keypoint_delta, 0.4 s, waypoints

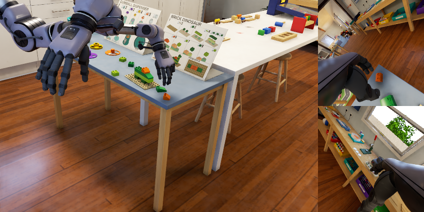R -195 331 683, -9 99 -11, -34 -14 -93, 96, tips 15 -12 123, 26 105 124, 5 106 125, -16 106 122, -40 102 103. L 55 593 1314, 11 99 5, -41 0 91, 52, tips 14 -13 124, 23 -80 125, 5 -80 125, -11 -40 66, -27 -37 59. Base. Camera 677, 3 49 87, 100 -6 0

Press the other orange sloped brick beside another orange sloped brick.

R500500500t500500500 L503534480563495498493496477t500500500i500500500m500500500r500501499l500500500 B500500500
